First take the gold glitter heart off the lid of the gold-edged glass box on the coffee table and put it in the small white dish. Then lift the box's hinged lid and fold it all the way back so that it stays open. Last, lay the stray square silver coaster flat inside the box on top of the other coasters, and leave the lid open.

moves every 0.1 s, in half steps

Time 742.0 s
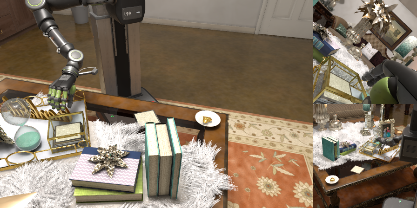C536 R414643434493587451487451414050t517517613i525583614m507583614r489583611l472584597e373573526

R496540465
R496528472
R497522478
R499506484
R502484491
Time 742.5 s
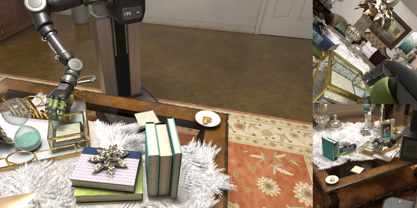C536 R413647428492587451486451414051t516516613i525583614m507583614r489583611l472584597e376572515

R504466495
R503454492t500501500
R507446488
R509442482
R510442473
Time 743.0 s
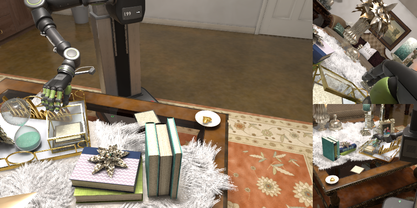C536 R414635426492587451487451414051t516516613i525583614m507583614r489583611l472584597e374572522

R512442467
R514444461t500502500
R516448455
R516456447
R519460444
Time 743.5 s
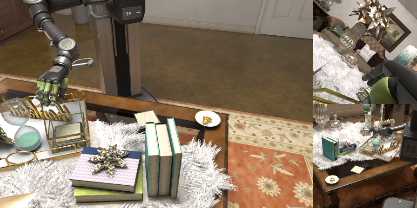C536 R417621414492587451487451414050t516517613i525583614m507583614r489583611l472584597e375570517

R520468443
R519472440
R518480441
R519484444t500499500
R517490453
